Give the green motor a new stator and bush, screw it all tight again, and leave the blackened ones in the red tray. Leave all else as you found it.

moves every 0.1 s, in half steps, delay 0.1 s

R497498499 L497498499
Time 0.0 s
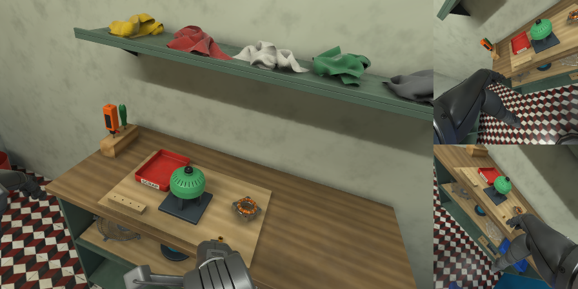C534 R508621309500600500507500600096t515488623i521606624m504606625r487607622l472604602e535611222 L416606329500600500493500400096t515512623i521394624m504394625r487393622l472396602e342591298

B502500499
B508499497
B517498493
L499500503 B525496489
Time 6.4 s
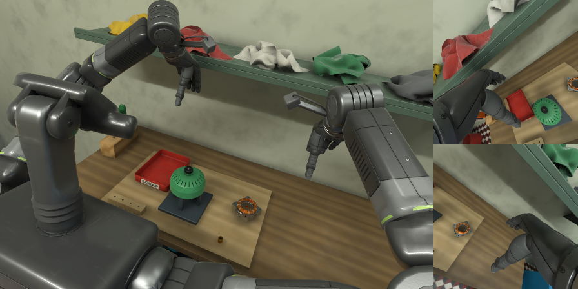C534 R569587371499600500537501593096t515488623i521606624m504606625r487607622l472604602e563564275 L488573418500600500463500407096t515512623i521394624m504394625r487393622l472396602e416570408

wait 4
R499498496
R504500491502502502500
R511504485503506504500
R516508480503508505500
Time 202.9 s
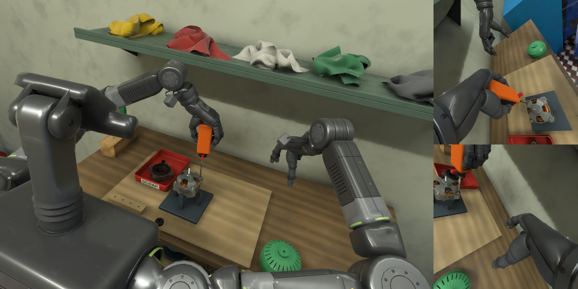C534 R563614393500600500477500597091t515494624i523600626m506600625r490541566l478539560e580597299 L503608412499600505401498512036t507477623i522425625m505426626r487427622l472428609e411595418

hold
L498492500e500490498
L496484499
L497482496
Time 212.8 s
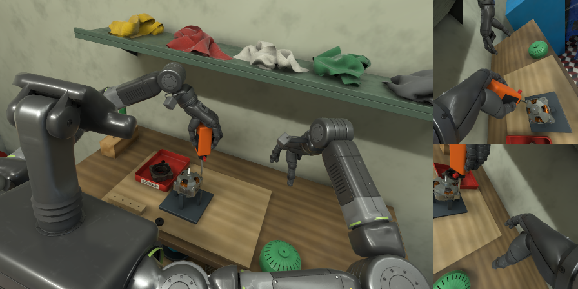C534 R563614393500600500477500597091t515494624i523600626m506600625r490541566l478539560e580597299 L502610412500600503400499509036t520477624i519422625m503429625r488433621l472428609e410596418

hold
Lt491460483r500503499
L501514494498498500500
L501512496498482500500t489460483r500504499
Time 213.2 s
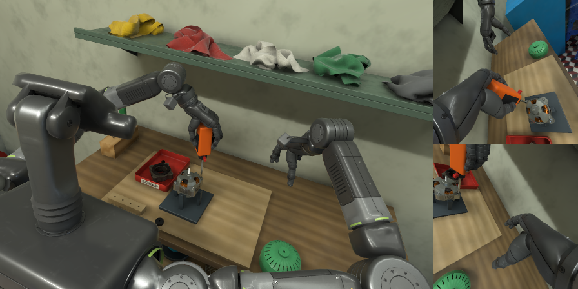C534 R563614392500600500477500597091t515494624i523600626m506600625r490541566l478539560e580597299 L503610412500600503400499509037t519477624i519422625m503429625r488433621l472428609e410596418

L501512496498472500500r500501500
L504510497500468500500
L502510498498466500500t494461484i501521495m501513496r501505499
L502510498498464500500
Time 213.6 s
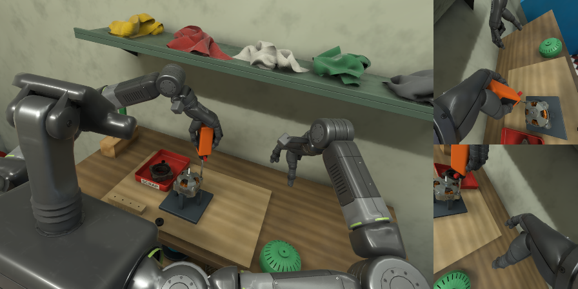C534 R563614392500600500477500597091t515494624i523600626m506600625r490541566l478539560e580597299 L503610412499600503401500486037t510477623i521424625m504427626r487430621l472428609e409593418

L500502498498472500500
L498488498t502462485i500518496m501515495
L495472495e505482495
L496456489500506500500t505462486i500516497r500510497e507476493
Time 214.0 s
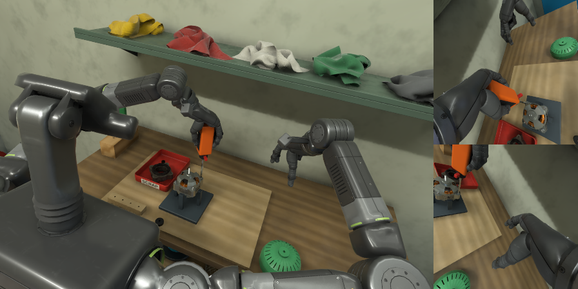C534 R564614393500600500477500597091t515494624i523600626m506600625r490541566l478539560e580597299 L504609412498600502404499470036t504477623i522426625m505426626r488427622l472428609e409591417

L495450475502514498500t514460485i498518496r500507498e509476492
L494474460500524500500e507492496
L490492453500532502500e504508501
L482498455500536502500t508460484i499519495r500505499e499516504
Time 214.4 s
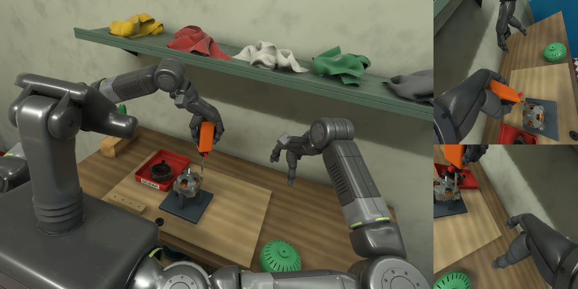C534 R563614392500600501477500597091t515494624i523600626m506600625r490541566l478539560e580597299 L503603406499600502402500482037t511477624i521425625m505427626r488429621l472428609e410587416

L473500459500534500500e491516506
L468498464498532500500t504460484e481512506
L470506472498526500500e483514506
L480514482500516500500t503460484e489520506
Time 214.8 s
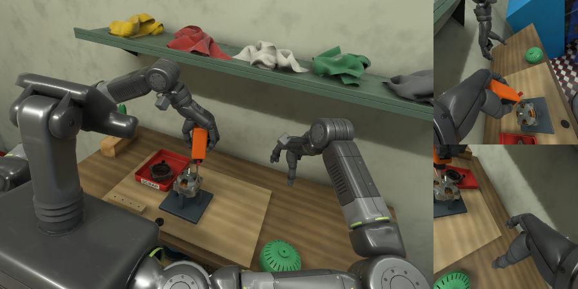C534 R563614393500600500477500597091t515494624i523600626m506600625r490541566l478539560e580596299 L498604397499600502400499508037t510477624i521424625m505427626r487429621l472428609e407591418

L490518492500508500500e495518505
hold
L498498498
Lt504461484r501505499
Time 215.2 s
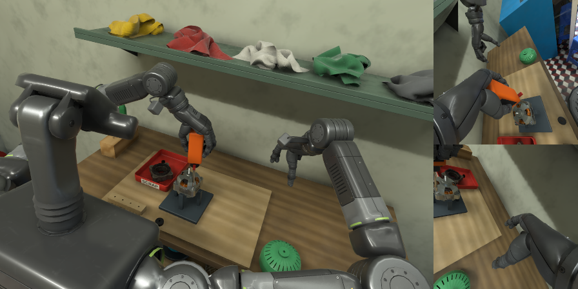C534 R563614393500600500477500597091t515494624i523600626m506600625r490541566l478539560e580597299 L497607396499600502401499512036t508477624i521425625m505426626r487428622l472428609e406593418

hold
hold
L496502501502500500500
L496506501
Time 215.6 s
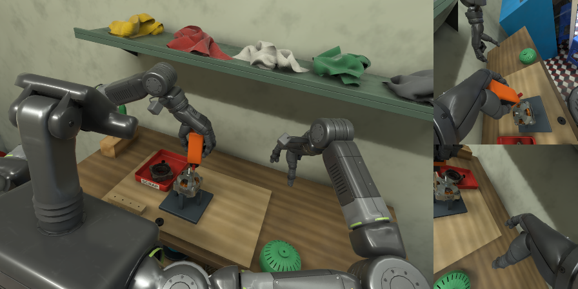C534 R563614393500600500477500597091t515494624i523600626m506600625r490541566l478539560e580597299 L497607396499600503401499512036t507477623i521425625m505426626r488427622l472428609e406593418

L496506499t505461484i500519495
L498504498
L498502498
hold
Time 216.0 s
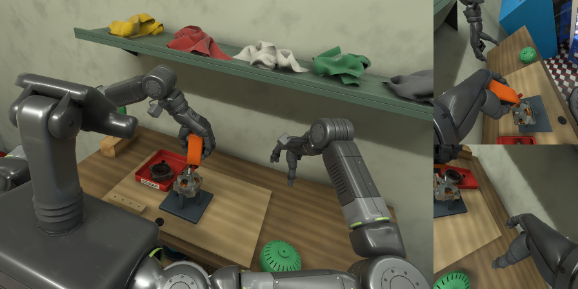C534 R563614393500600500477500597091t515494624i523600626m506600625r490541566l478539560e580597299 L497608396500600503401499512036t505477623i522426625m505426626r488426622l472428609e406594419

Lt506462485i499517496r501506499
hold
hold
hold
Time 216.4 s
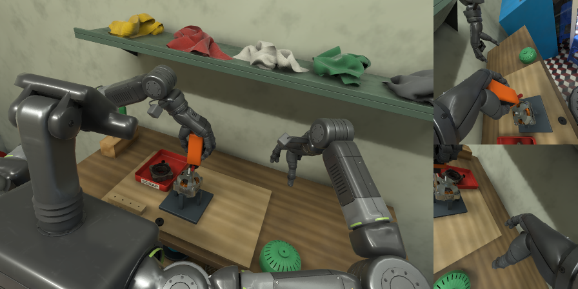C534 R563614393500600500477500597091t515494624i523600626m506600625r490541566l478539560e580597299 L497608396500600503401499512035t503476623i523426625m505426626r488425622l472428609e406594419

L496492499
L496484499
L498484498t509462486
hold
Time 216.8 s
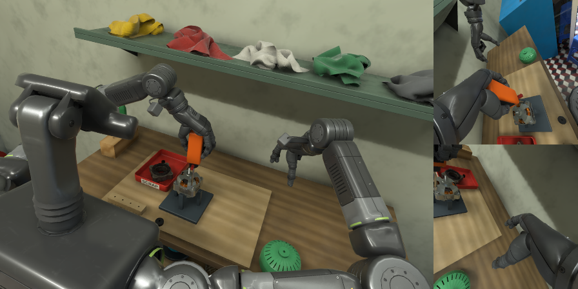C534 R563614393500600500477500597091t515494624i523600626m506600625r490541566l478539560e580597299 L496607396499600503401499512035t503476623i523426625m505426626r488425622l472428609e406594419

L498494498502500500500
hold
L496496499
L498500498
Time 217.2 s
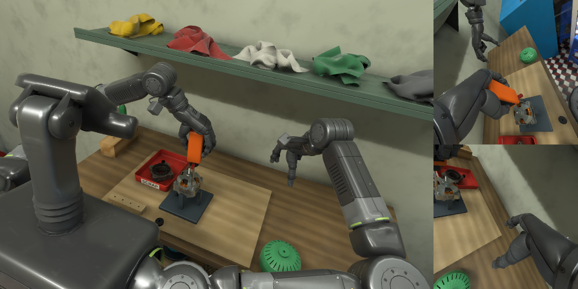C534 R563614393500600500477500597091t515494624i523600626m506600625r490541566l478539560e580597299 L497606396499600504401499512035t504476623i523426625m505426626r488425622l472428609e406593418

L502504500
L504506499
L500506500
L498504498t510462485i498517496
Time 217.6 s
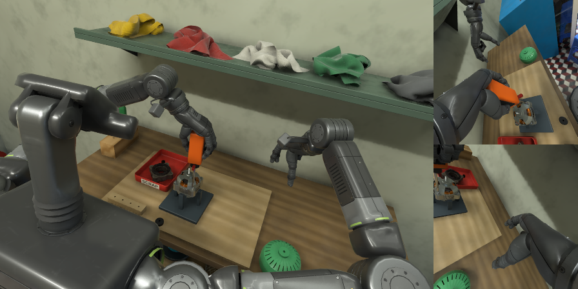C534 R563614393500600500477500597091t515494624i523600626m506600625r490541566l478539560e580597299 L497608397499600504401499512035t504476623i523426625m505426626r488425622l472428609e407594418

hold
hold
hold
L498504498
L498510498
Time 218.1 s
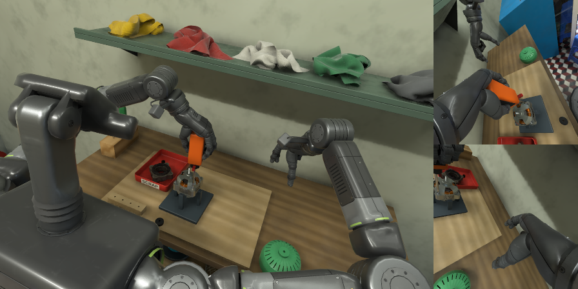C534 R563614393500600500477500597091t515494624i523600626m506600625r490541566l478539560e580597299 L497608397500600504401499512035t504477623i522426625m505426626r488425622l472428609e406594419

L498516498
L496520501
L496520501
L496520503t514461485r499506499
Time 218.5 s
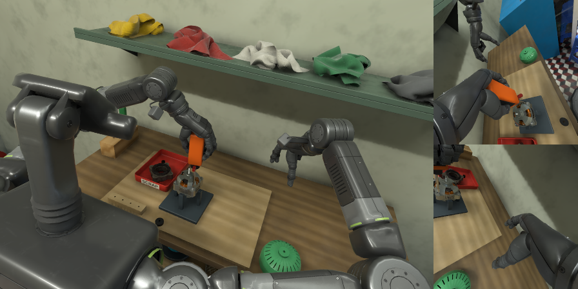C534 R563614392500600500477500597091t515494624i523600626m506600625r490541566l478539560e580597299 L497609396501600505401500512035t504477623i522426625m505426625r488425622l472428609e406594419

hold
hold
hold
Lt511460484m499515496r501506499
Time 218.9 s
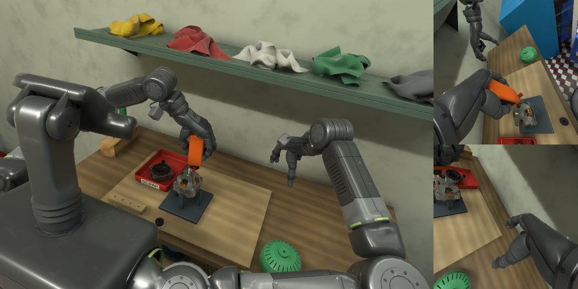C534 R563614392500600500477500597091t515494624i523600626m506600625r490541566l478539560e580597299 L497609396500600504401500512036t507477623i522426625m505426625r487427622l472428609e406595419

hold
hold
hold
hold
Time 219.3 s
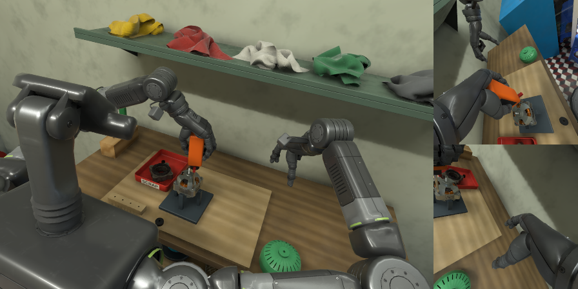C534 R563614392500600500477500597091t515494624i523600626m506600625r490541566l478539560e580597299 L497609396500600505401499512036t509477624i522425625m504427625r488428622l472428609e406595419

hold
L498516500
hold
hold
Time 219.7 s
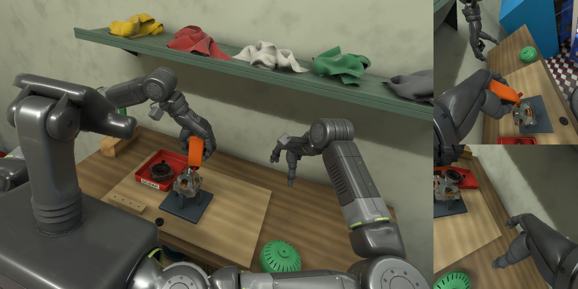C534 R563614392500600500477500597091t515494624i523600626m506600625r490541566l478539560e580597299 L497609396500600504401499512036t509477624i522425625m504427625r488428622l472428609e406595419

hold
hold
hold
hold
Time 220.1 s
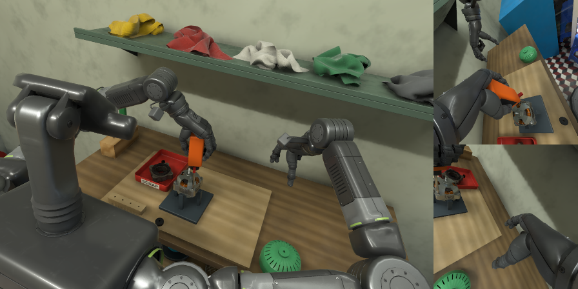C534 R563614392500600500477500597091t515494624i523600626m506600625r490541566l478539560e580597299 L497610396500600504401499512036t509477624i522425625m504427625r488428622l472428609e406595419

hold
hold
hold
Lt504460484i499520495
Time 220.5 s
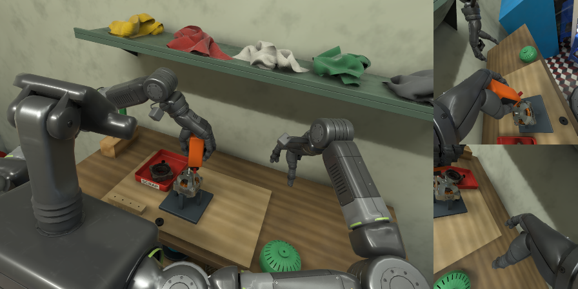C534 R563614392500600500477500597091t515494624i523600626m506600625r490541566l478539560e580597299 L497610397499600504401499511037t514478624i521424625m504428625r488431621l472428609e406595419

Lt500459483r500502500
Lt496459483m501511496r500503500
Lt493459483r500501500
Lt491459483i502522495m502510497r500498500
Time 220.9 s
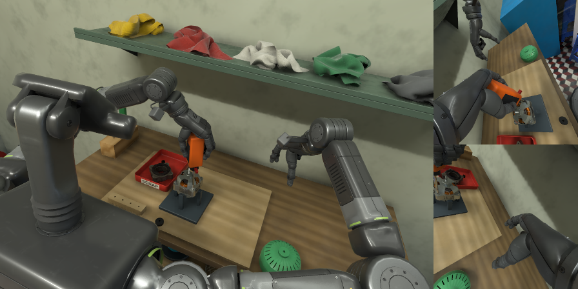C534 R563614393500600500477500597091t515494624i523600626m506600625r490541566l478539560e580597299 L497610397499600504400499510036t521478624i518423625m503430625r488434621l472428609e406595419

Lt490459483r499496501
L501512496500496498500t489459483r500499500
L502510498500482498500t489459483i503522495r500503499
L502510498498472498500
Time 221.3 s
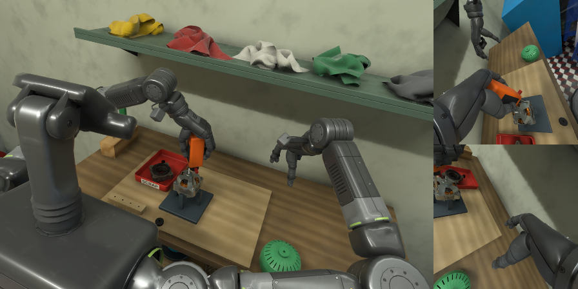C534 R563614393500600500477500597091t515494624i523600626m506600625r490541566l478539560e580597299 L497610397499600504400499505037t518478624i519423625m504429625r488432621l472428609e406594419

L504510499498466498500
L502508502500464498500t493460483i501521495m501512496r500502500
L502508502500464500500t495460484m501513496r500505499
L500500502498474500500t497461484i500519496r501507498
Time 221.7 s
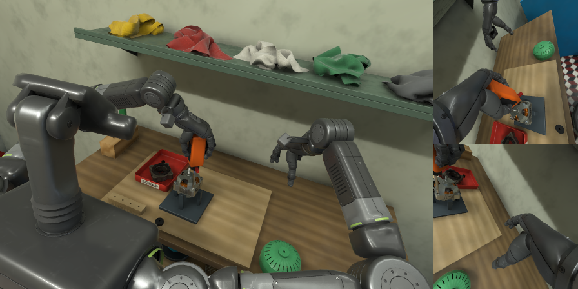C534 R563614392500600500477500597091t515494624i523600626m506600625r490541566l478539560e580597299 L498610397499600504402500479037t508477623i522425625m504427626r487429622l472428609e406590418

L498486500498488500500
L492472500498500498500
L485456497500508498500t502462485i499516496m500515495
L473450495501516496500t513460485i498518496r500506498e479484498
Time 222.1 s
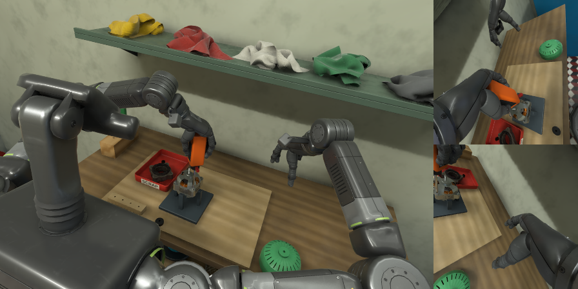C534 R564614393500600500477500597091t515494624i523600626m506600625r490541566l478539560e580597299 L498609397497600502404498471036t505477623i523425625m505426626r488427622l472428609e407588417

L456460493504526497500e464492501
L447492499502532500500e453520510
L447500511500536500500e456538513
L451502520500534498500e459538510
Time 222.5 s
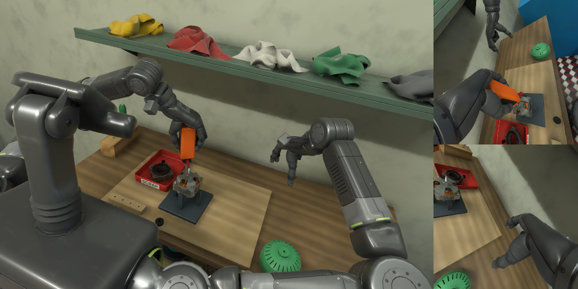C534 R563614392500600501477499597091t515494624i523600626m506600625r490541566l478539560e580596299 L489603397500600505401501489037t511477624i522425625m505427626r488429621l472428609e400588418

L458502525500532498500t505460484i499520495r500503500
L468504521502526500500
L478516513500516500500
L487516505t505460484r501505499
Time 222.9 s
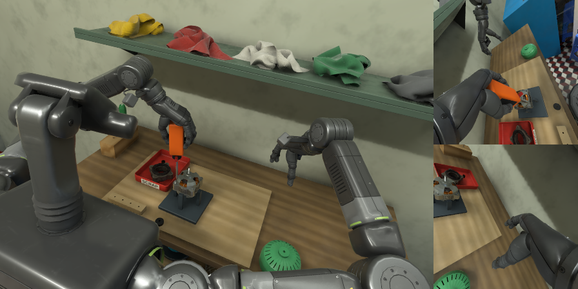C534 R563614393500600500477500597091t515494624i523600626m506600625r490541566l478539560e580597299 L482604402502600505401502510036t510477624i521425625m505427626r487428622l472428609e392595420

L494508501500502500500
Lt504460484i499519495
hold
hold
